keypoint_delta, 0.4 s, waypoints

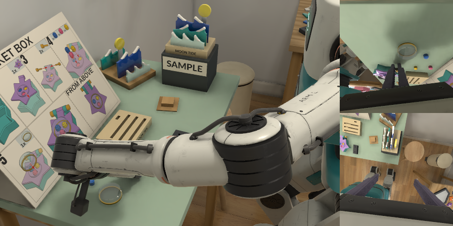R 242 305 1033, 0 100 0, 32 0 95, 128. L -88 606 591, 29 75 59, -95 17 25, 10. Base. Camera 630, 0 60 80, 100 1 0

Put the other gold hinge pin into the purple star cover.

R499500500 L503499505507500497488504503 B500500500
